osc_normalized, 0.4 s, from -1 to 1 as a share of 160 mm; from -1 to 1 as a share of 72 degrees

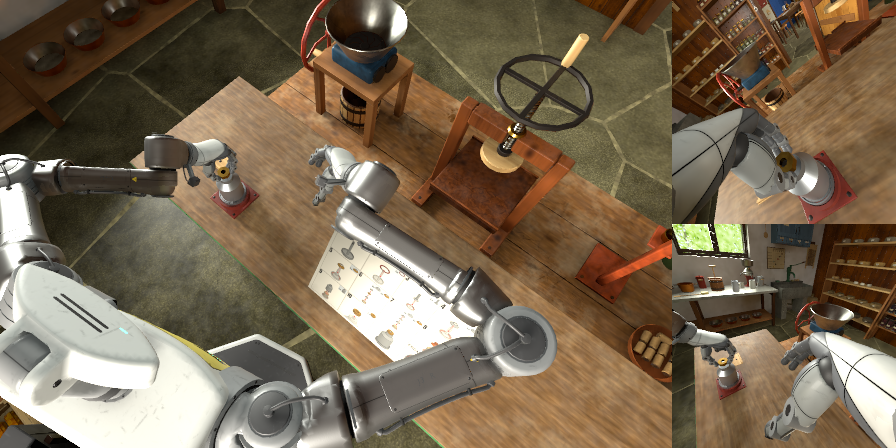R 563 -48 343, -21 45 -87, 90 43 0, 85, tips 10 0 134, 26 102 136, 7 101 135, -11 44 71. L 564 257 154, -1 1 -100, -96 28 1, 27, tips 15 -30 134, 25 -72 135, 6 -74 136, -11 -43 67. Base. Camera 155 -298 1155, 37 18 -91, 44 -90 0

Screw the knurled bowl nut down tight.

[0.002, 0.000, -0.001, 0.000, 0.000, 0.000, -0.65, 0.000, 0.000, 0.000, 0.000, 0.000, 0.000, 0.000, 0.000, 0.000, 0.000, 0.000, 0.000, 0.001, 0.012, -0.004, 0.004, 0.006, -0.594, 0.77, 0.000, -0.007, 0.000, 0.000, 0.000, 0.000, 0.000, 0.000, 0.000, 0.000, -0.006, -0.017, 0.000, 0.000, 0.000]
